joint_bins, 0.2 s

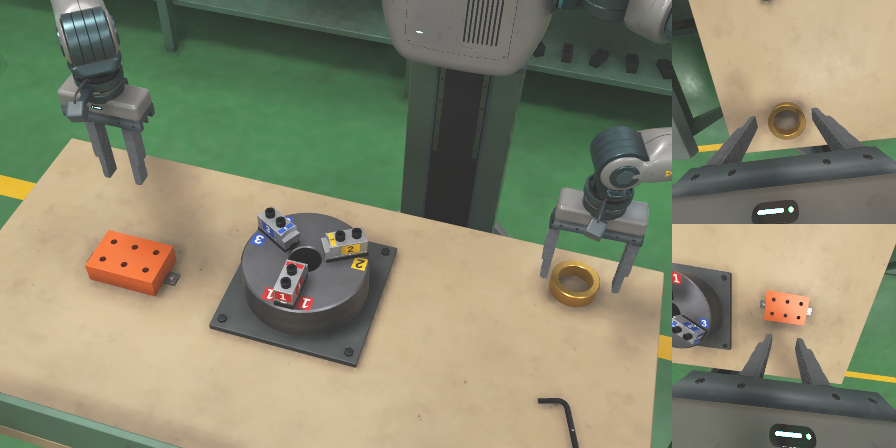R joints 88 67 -76 105 -87 102 38, 547 -445 193, 0 0 -100, 0 -100 0, 44. L joints 90 61 -102 134 81 -82 75, 436 288 62, 1 0 -100, 2 -100 0, 102. Torso joints 724. Base. Camera 1361 171 1137, -63 -20 -75, -30 95 -1

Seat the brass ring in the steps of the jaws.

128 128 128 128 128 128 128 87 127 130 128 132 128 128 129 204 128 128 128 128
